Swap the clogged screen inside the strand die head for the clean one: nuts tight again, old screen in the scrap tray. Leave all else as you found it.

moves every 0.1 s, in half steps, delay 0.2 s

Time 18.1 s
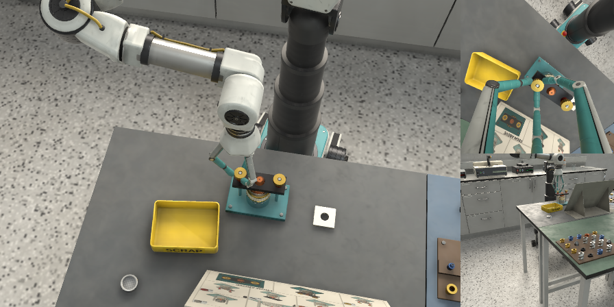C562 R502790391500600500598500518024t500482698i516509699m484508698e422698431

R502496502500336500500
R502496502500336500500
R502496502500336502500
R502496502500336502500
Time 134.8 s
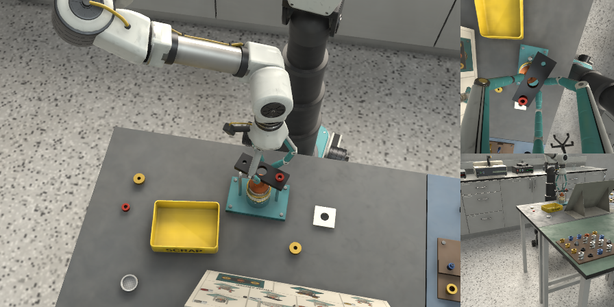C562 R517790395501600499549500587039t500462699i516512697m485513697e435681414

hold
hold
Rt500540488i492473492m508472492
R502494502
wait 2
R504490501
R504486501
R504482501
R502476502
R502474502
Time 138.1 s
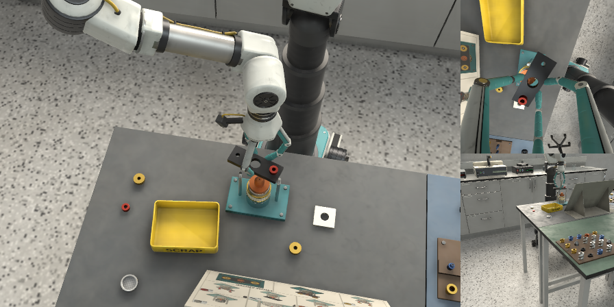C562 R510784397500600500546500589039t500462699i516512697m485513697e428675420

R416508540500484500500e427512593
R416514540500484502500
R420520541500482502500e433544606
R422528539500482502500e438550609
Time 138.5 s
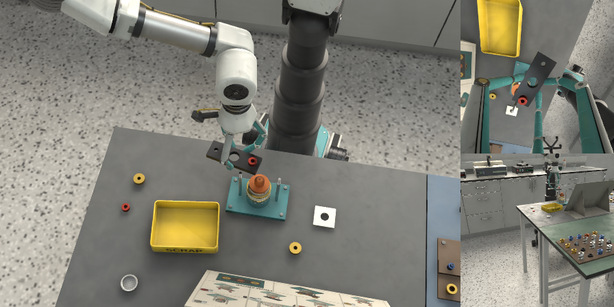C562 R497786403501600500538500593039t500462699i516513697m485513697e417676433

R426538538500482502500e444560612
R431550535500484502500e456560604
R440560530500484502500e469554586
R451570526500484502500e477556575
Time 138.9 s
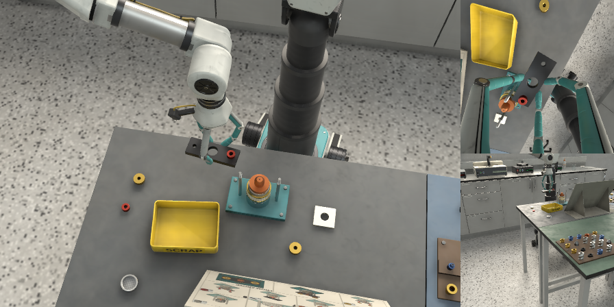C562 R484791409501600500529500596039t500462699i516513697m485513697e408685449

R462578522498484502500e488556559
R471582517498488502500
R480580513
R488572508
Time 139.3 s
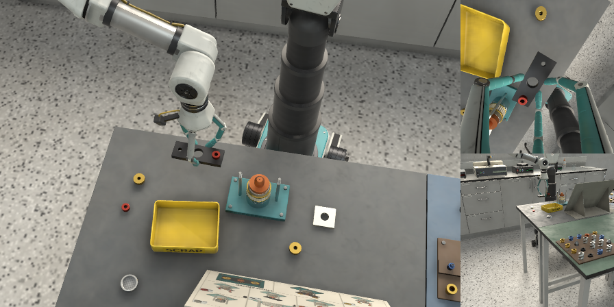C562 R476803413500600500520500598039t500462699i516513697m485513697e406694458

R495562507
R499550504
R502536502
R502526502
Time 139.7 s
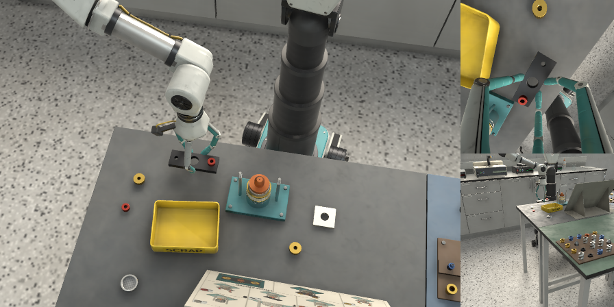C562 R474815414500600500518500598039t500462699i516513697m485513697e407700459

R502518500
R502512500
R504508501
hold
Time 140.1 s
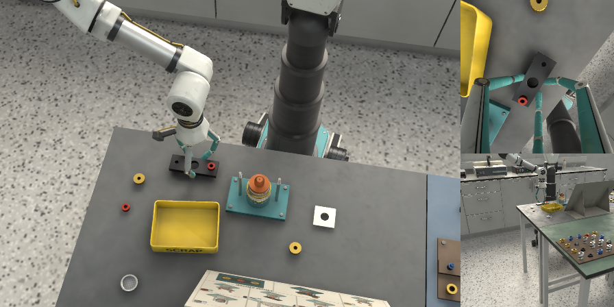C562 R474820414500600499518501598039t500462699i516513697m485513697e408702458

hold
hold
R502502502t500520496i494491498m506491498
Rt500501500i500500501m500500501
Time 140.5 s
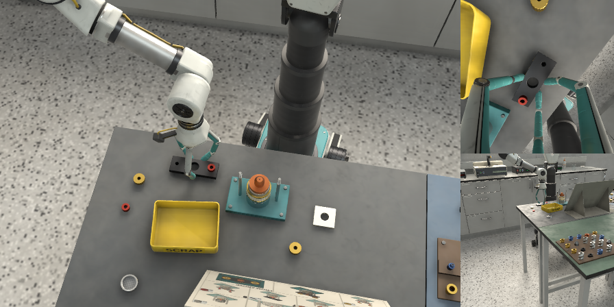C562 R474821414500600499518501598039t500462699i516513698m485513697e408702458

R502502502502500498500t500499500i501500500m499500500
Rt500498500i502500500m498500500
R502502502t500499500i503501500m497500500
Rt500498500i504501500m496501500
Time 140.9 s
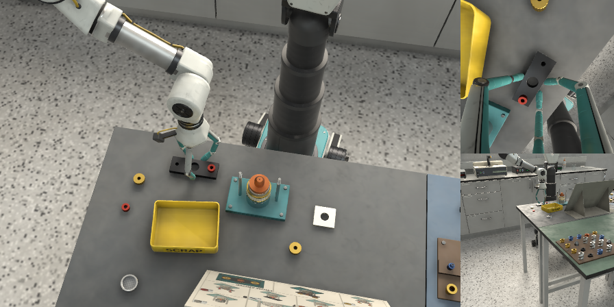C562 R474821414500600499518501598042t500460699i516514698m484514698e408702458

Rt500491500i515506501m484506501
Rt500489500i522509501m477509501
Rt500488501i523510501m476509501
Rt500497501i520508502m481507501
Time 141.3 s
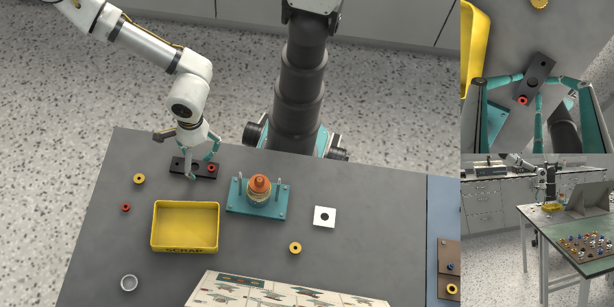C562 R474821414501600499518501598064t500452699i528518698m472519698e408702458

R502488502t500503501i514505502m488504501
R502462502t500505500i501500501m501499501
R506426499500510500500t500509500i496499501m507497501
R518392491500530500500t500505500i489495500m511495500
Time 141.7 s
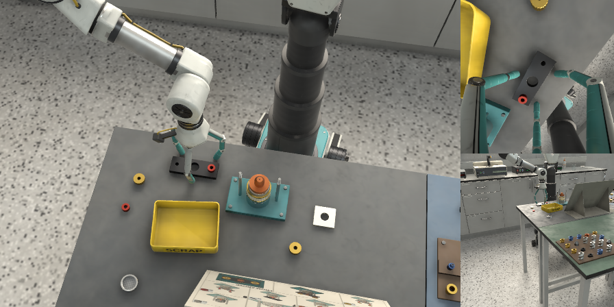C562 R474820414500600500518500598090t500451700i546525700m454525699e408701458

R536378482500550500500t500505500i495498500m505498500
R556376467500564500500t500503500i495498500m504498500e504462466
R577388455500568500500t500515498i484491497m517491497
R595402445502570500500t500502500i498499500m502499500
